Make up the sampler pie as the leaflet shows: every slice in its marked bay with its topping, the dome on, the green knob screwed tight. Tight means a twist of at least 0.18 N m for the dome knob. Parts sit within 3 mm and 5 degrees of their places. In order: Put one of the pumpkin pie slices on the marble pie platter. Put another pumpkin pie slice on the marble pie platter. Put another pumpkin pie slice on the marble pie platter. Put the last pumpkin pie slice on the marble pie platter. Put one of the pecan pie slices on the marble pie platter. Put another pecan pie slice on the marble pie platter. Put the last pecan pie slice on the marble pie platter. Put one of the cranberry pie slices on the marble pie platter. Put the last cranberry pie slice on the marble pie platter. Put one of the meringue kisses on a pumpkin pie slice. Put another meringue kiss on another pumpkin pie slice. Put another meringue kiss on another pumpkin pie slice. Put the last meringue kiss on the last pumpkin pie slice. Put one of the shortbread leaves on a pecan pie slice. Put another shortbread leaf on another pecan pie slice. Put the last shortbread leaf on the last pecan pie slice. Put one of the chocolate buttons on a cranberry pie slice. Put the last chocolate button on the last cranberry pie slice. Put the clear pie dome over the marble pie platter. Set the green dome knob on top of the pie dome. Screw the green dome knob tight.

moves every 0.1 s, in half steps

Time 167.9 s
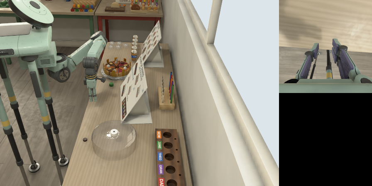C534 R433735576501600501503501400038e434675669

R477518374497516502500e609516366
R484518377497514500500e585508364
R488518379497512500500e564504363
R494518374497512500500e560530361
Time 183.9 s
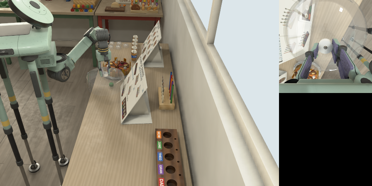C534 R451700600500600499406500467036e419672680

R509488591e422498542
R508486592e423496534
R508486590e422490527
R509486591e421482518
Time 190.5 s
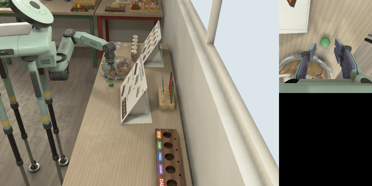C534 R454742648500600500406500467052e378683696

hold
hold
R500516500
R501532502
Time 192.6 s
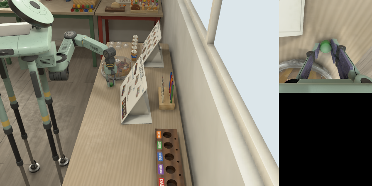C534 R454751648500600500406500467032e378687698

R500454503500496500500
R500440507500472500500
R503438513500446500500
R505444519501428502500
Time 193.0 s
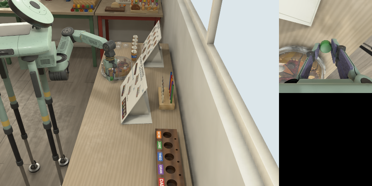C534 R454740650501600500415501447032e376680696

R504456522498422501500e491482494
R505462526498420501500e488488497
R503470530500418500500e490494497
R505474529502418499500e492498499
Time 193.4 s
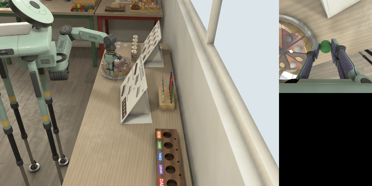C534 R455730656500600500468500405032e374676694

R505478529500420500500e492490496
R503480530501420502500e494498499
R503482530501420502500e493494498
R506482531500418500500e492490496
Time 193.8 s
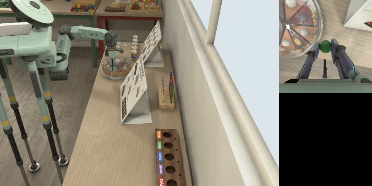C534 R456726663500600500530500405032e372675694

R506484531500420500500e494498499
R505486529502420499500e492492496
R504488532502418499500e495494496
R504488532500420500500e500500500
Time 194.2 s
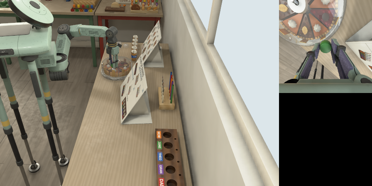C534 R457723669501600500575500434032e370673693

R504488532500418500500e496488495
R504488532501416502500e499496498
R504488532500420500500e503502500
R506488534500418500500e499490496
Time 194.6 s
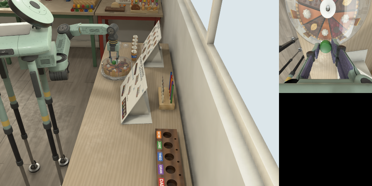C534 R458720678500600500600500498032e370673693

R504488535500418500500e500500500
R505488536502418499500e503500500
R506488538500420500500e502490496
R506488541500420500500e506502501
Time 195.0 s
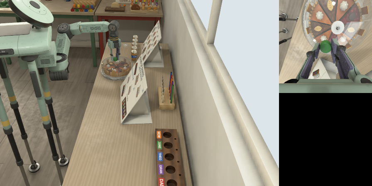C534 R460717686500600500582500558032e370672692

R506488544501418502500e507500500
R508490550501420502500e506488495
R507492552502426499500e509494498
R507502542502450499500e505506504
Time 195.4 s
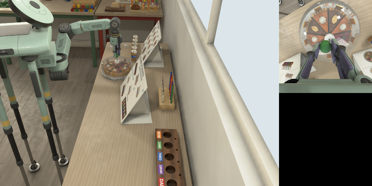C534 R461715697500600500537500593032e372671692

R505514529500478500500
R503512513
R501504504502498499500
hold
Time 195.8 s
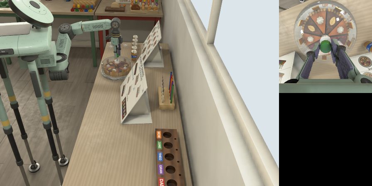C534 R461717699500600500531500595032e373672693

hold
R500508500
R502516499
R502520499
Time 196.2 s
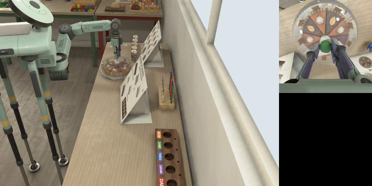C534 R462720699500600500531499595032e372673693

R500518500
R500516500
R500516500
R500514500
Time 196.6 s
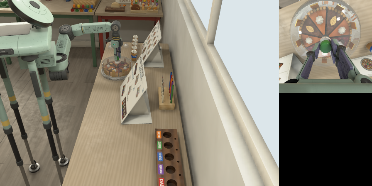C534 R462723699500600500531500595032e372675694

R500510500500508500500
R500504500500546500500
R500504500500586500500
R500504500500608500500
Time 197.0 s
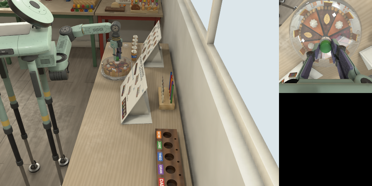C534 R462724699500600500568500573032e372677695

R500504500500610500500
R500504500500612500500
R500502500500610500500e504516505
R500502500500610500500e500502500
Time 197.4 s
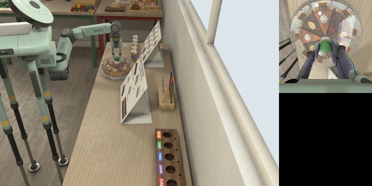C534 R462724699500600500600500497032e373682696

R500502500500610500500
R500502500500610500500e501504502
R500502500500610500500e499496498
R500502500500610500500
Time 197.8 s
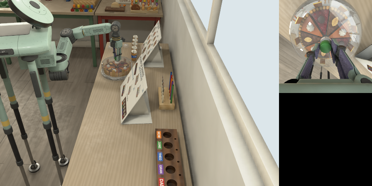C534 R462724699500600500565500424032e373682696

R502502499500610500500e500500500
R502502499500610500500e499494498
R502502499500610500500
R500502497500610500500e501504502
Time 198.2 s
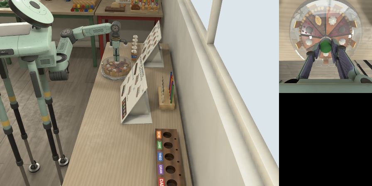C534 R462724700500600500486500401032e373683697

R499502498500608500500e499494498
R499502498500608500500
R499502498500610500500e500500500
R499502498500610500500e499492498
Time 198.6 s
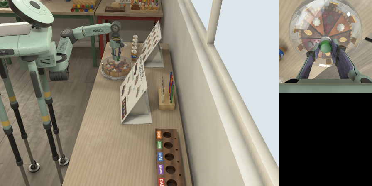C534 R462724700500600500417500444032e373683697

R499502498500610500500
R499502498500608500500e500502500
R499502498500608500500e499494498
R499502498500608500500
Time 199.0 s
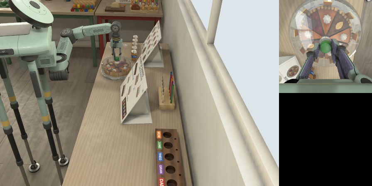C534 R462724699500600500401500513032e373682696

R499502498500610500500e499496498
R499502498500608500500e498492497
R499502498500610500500
R499502498500608500500
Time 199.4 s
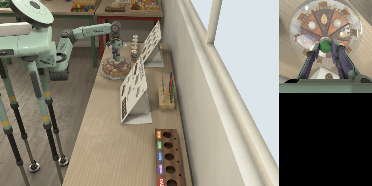C534 R462724699500600500451500587032e373683697

R499502498500600500500
R500502500500564500500
R500502500500524500500
hold
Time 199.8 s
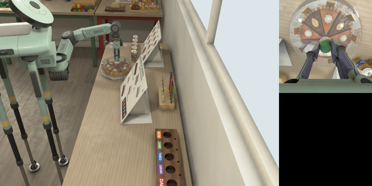C534 R462724699500600500489500599032e374687698

hold
R500502500500498500510
hold
hold
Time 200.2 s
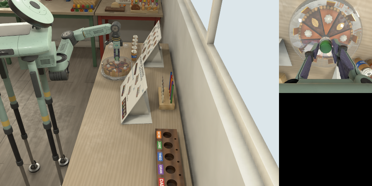C534 R462724699500600500488500599038e374687698

hold
R500500500500492500500
R500500500500452500500
R500500500500408500500
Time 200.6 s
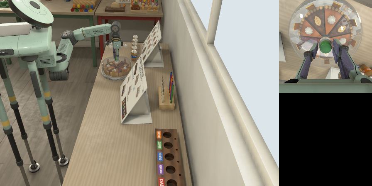C534 R462725699500600500464500593042e374686697

R500498500500388500500
R500498500498382501500e496466491
R500500500500384500500
R500500500500382500500
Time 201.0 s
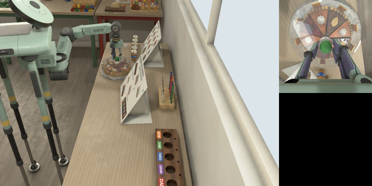C534 R462724699500600500405500531042e373679696

R500500500500384500500
R500500500500386500500
R500498500500384500500e496478491
R500498500500384500500e498494497
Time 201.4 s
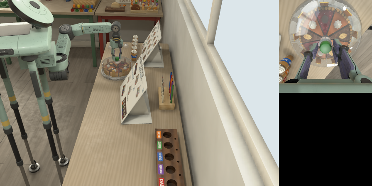C534 R462724699500600500416500445042e372674693

R500500500500386500500
R500500500500386500500e498502501
R500498500502386499500e498504501
R500500500500384500500e500508503
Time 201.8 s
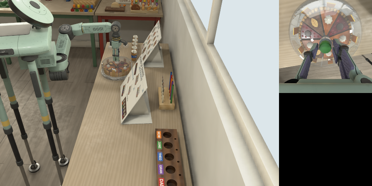C534 R462724699500600500488500401042e372673693

R500500500500382500500
R500500500500384500500e500504503
R500500500500384500500
R500502500500384500500e500502500
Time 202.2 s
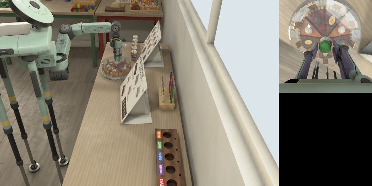C534 R462724699500600500562500421042e372673693

R500500500500384500500e500502500
R502500499500386500500e501504502
R500498500500384500500e501504502
R500500500500384500500e500498500
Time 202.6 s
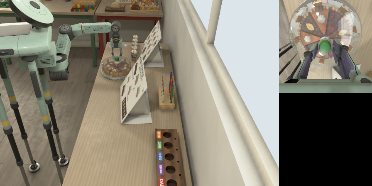C534 R462724699500600500600500509042e372674693

R500500500500382500500e501502502
R500500500500386500500
R500500500500384500500e499490496
R500500500500390500500e500500500
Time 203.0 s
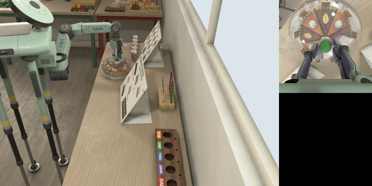C534 R462724699500600500557500582042e372672693

R500500500500432500500
R500500500500476500500
hold
hold
R500500500500502500481
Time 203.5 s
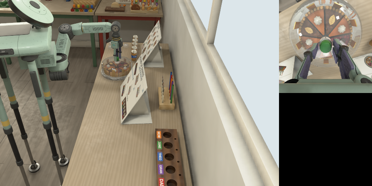C534 R462724699500600500539500592042e372672693

hold
hold
hold
hold
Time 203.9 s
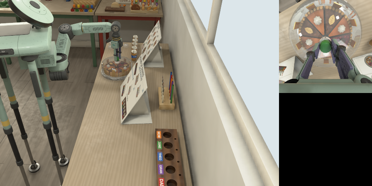C534 R462724699500600500540500592032e372672693

hold
R500500500500506500500
R500500500500544500500
R500500500500586500500
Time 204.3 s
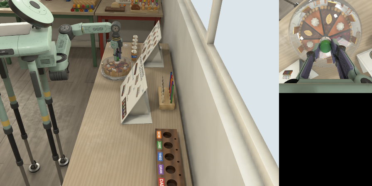C534 R462724699500600500553500585031e372674693

R500500500500604500500
R500500500500608500500e505536514
R500500500500610500500
R500500500500610500500
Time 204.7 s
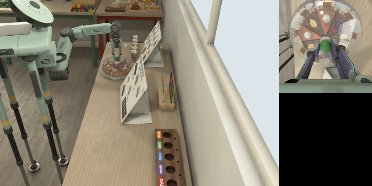C534 R462724699500600500598500520031e373681696

R500500500500606500500
R500500500500606500500e500502500
R500500500500610500500
R501500502500608500500e504508502
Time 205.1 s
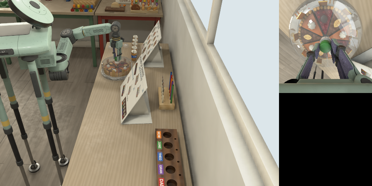C534 R461724699500600500575500434031e373683697

R503500500500608500500e500492497
R503500500500608500500
R503500500500606500500e502510503
R502500499500606500500e500488497
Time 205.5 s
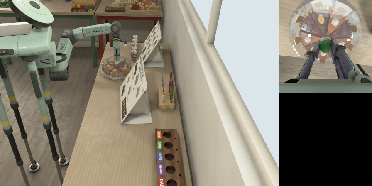C534 R461724699500600500502500400031e373684697

R502500499500608500500
R502500499500608500500
R502500499500608500500e502496499
R502500499500606500500e500490497
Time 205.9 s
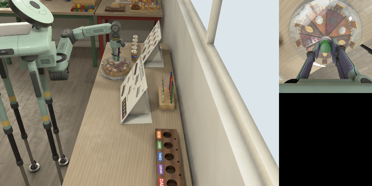C534 R462724700500600500428500430031e373683697

R502500499500610500500
R502500499500606500500e500490497
R500500497500608500500
R500500497500608500500e502510503
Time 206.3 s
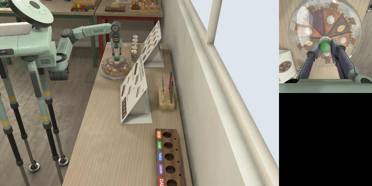C534 R462724700500600500400500504031e374683697

R500500497500610500500e499494498
R500500497500608500500e498490497
R500500497500606500500
R500500497500608500500
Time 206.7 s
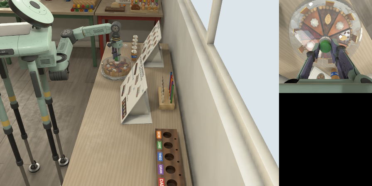C534 R462724700500600500429500570031e374684697

R500500497500606500500
R499500498500600500500
R499500498500562500500
R499500498500524500500
